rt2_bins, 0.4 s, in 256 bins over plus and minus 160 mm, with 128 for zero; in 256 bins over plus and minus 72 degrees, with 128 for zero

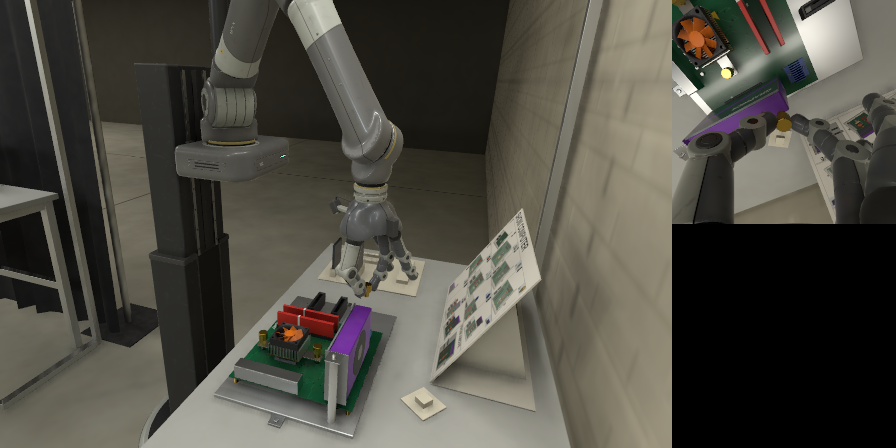R 515 -253 187, 2 4 -100, 51 86 5, 13, tips 0 -20 176, 30 95 176, 0 16 178, -30 102 174. Base. Camera 674 -950 566, -29 89 -34, 95 32 3

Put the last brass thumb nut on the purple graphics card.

0 126 41 147 128 128 162 254 128 128 128 128 128 128 128 128 128 128 128 128 128 128 128
